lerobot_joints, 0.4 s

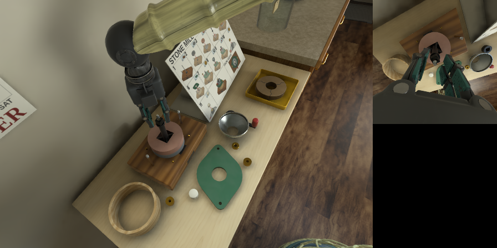R joints 132 11 41 78 -38 -71 76, 846 -24 219, -1 0 -100, -60 -80 1, 36. Torso joints 576. Camera 526 183 675, 41 -41 -82, -80 -58 -12
{"j1.pos": 131.7, "j2.pos": 10.7, "j3.pos": 40.9, "j4.pos": 78.0, "j5.pos": -38.3, "j6.pos": -70.7, "j7.pos": 76.1, "grip.pos": 32, "t1.pos": 576.1}

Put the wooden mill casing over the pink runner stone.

{"j1.pos": 134.6, "j2.pos": 9.1, "j3.pos": 42.7, "j4.pos": 77.7, "j5.pos": -36.1, "j6.pos": -73.5, "j7.pos": 79.8, "grip.pos": 21, "t1.pos": 576.0}
